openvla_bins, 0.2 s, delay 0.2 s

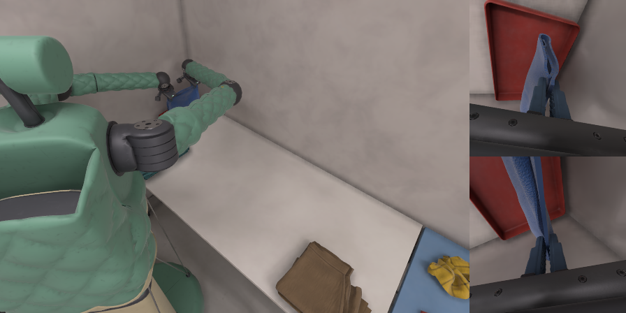R -278 -473 1721, -3 30 95, -72 -67 19, 8. L -410 -363 1617, -3 30 95, -77 -62 17, 8. Base. Camera 1124, 0 -68 -73

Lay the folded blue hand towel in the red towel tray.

116 131 147 132 125 131 17 116 131 147 132 125 131 18 128 128 128
